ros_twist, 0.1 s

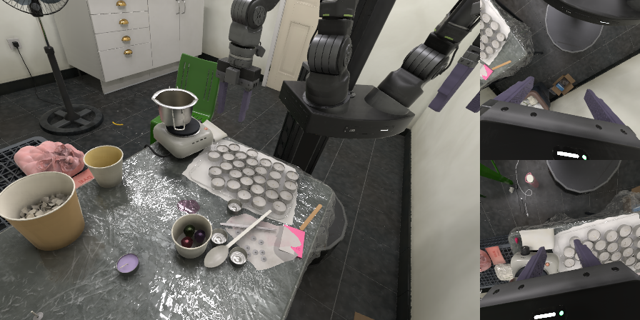R 124 -501 107, 5 -4 -100, 66 75 1, 60. L 387 -60 287, 0 0 -100, 0 100 0, 110. Camera 731 -681 460, -71 28 -64, 24 96 15

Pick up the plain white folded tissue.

right_twist: {linear: {x: -0.136, y: -0.121, z: -0.126}, angular: {x: -0.05, y: -0.02, z: -0.51}}
right_gripper: {position: 0.060}
left_twist: {linear: {x: 0.000, y: 0.000, z: 0.000}, angular: {x: 0.00, y: 0.00, z: 0.00}}
left_gripper: {position: 0.110}
